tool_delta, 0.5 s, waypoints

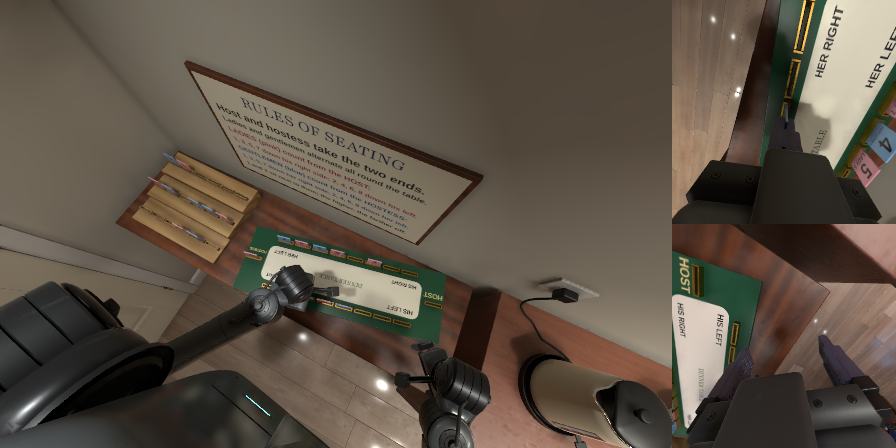R 221 737 -92, 0 100 0, 23 0 -97, 94. L -93 803 92, 0 100 0, 25 0 97, 2. Base. Camera 1672, 0 93 37, 100 0 0

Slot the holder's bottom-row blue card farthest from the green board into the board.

R500500500 L500501508499500500518
